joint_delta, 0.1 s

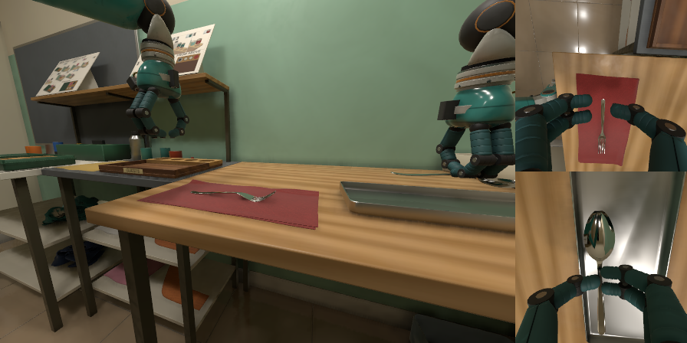R joints 126 70 -90 95 96 -82 -129, 582 -222 56, 10 -5 -99, -99 -3 -10, 0, tips 0 -10 129, 12 8 131, -12 7 130. L joints 147 96 -107 109 -71 88 39, 477 344 124, 0 1 -100, 100 -1 0, 22, tips 0 20 129, 12 -19 131, -12 -19 131. Torso joints 324. Base. Camera 176 29 121, 93 31 -18, 32 -95 0

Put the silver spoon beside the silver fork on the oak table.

R510463513510503487551499t500502499i500498499m500499499 L500500500500500500499501t500501500i500500500m500500500 B500500500
